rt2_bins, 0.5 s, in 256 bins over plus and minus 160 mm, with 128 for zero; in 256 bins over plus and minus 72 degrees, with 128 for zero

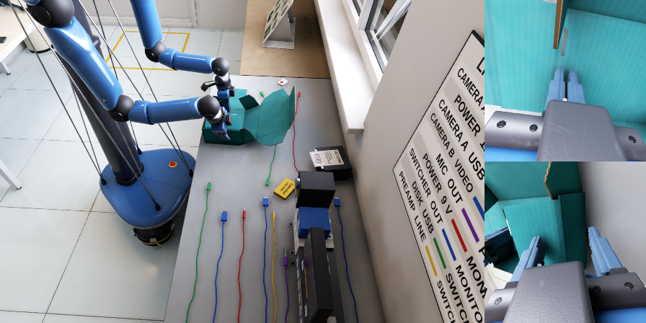R 503 -19 829, 8 47 -88, 28 -85 -43, 64. L 429 193 757, 10 2 -99, 21 -98 0, 6. Base. Camera 860 -898 1720, -20 62 -75, 95 32 1

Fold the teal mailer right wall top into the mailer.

0 125 129 106 110 114 124 133 128 128 128 128 128 128 255 128 128 128
